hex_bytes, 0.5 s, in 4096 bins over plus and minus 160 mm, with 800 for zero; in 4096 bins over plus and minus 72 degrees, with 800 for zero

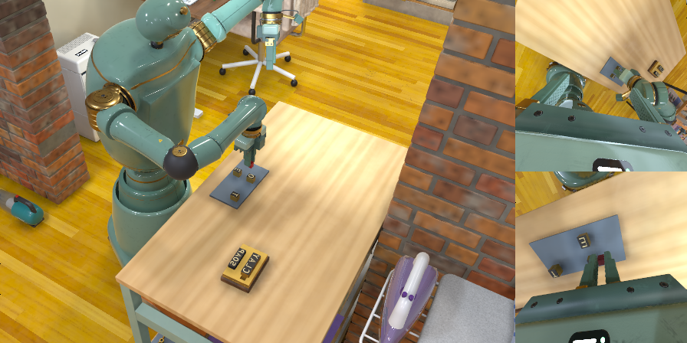R 21 1118 1198, 0 100 0, 56 0 83, 13. L 80 875 1397, 4 92 -38, -12 -37 -92, 110. Base. Camera 1185, 3 70 72, 100 -4 0

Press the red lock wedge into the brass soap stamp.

58C40C7597FD7FF5A4FF5800800800800800800000800800800
